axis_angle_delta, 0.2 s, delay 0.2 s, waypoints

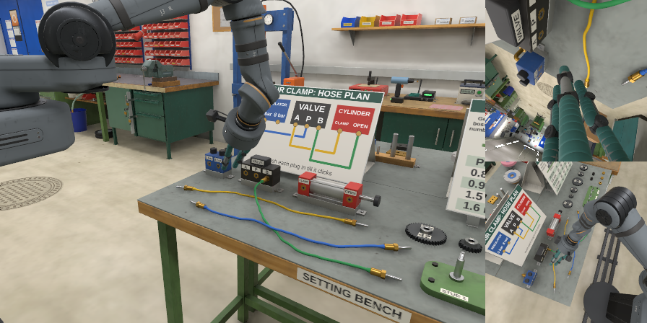R 567 -118 957, 34 55 -76, -36 -67 -65, 25. Camera -158 -671 1283, 77 54 -34, 57 -82 0

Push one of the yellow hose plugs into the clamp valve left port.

position: -1.4 4.4 -0.5; rotation: -0.02 0.03 1.00 26.1
